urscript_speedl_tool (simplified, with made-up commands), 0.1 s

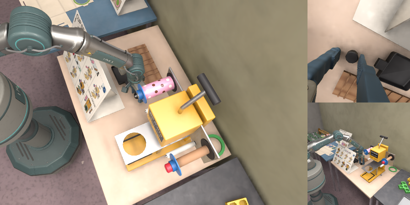R -28 981 450, -1 100 -1, -57 0 82, 49. Base. Camera 1763, 6 93 37, 100 -7 0

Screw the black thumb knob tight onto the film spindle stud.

speedl(in_tool([-0.005, -0.009, 0.009, 0.00, 0.00, 0.00]), a=5)
rq_move(116)
set_base([0.000, 0.000, 0.00])
